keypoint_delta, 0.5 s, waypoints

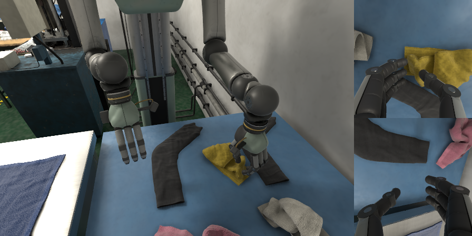R -134 397 352, 14 93 -35, 33 -37 -87, 50, tips 0 -35 145, 23 32 146, 0 33 147, -23 33 146. L 207 482 369, 1 100 -4, -62 4 78, 23, tips 0 21 145, 23 -20 147, 0 -20 147, -23 -20 147. Base. Camera 1378, -1 62 78, 100 2 0

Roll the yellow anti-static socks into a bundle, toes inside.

R500500501498501504501497496t500499500i500501500m500500500r500500500 L499508499497499505503499498t500501500i500500500m500501499r500501499 B500500500
